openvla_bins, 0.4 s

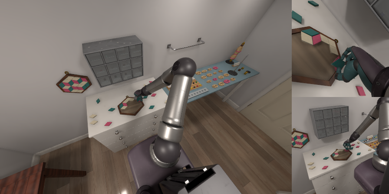R -71 21 945, 0 63 77, -67 -57 47, 17, tips 17 24 107, 17 68 108, 7 44 67, -10 41 59, -21 41 54. Base. Camera 795, 0 -63 -78

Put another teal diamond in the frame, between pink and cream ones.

106 136 133 128 108 105 5 128 128 128 128 128 128 128 128 128 128 128 128 128 128 128 128 128 128
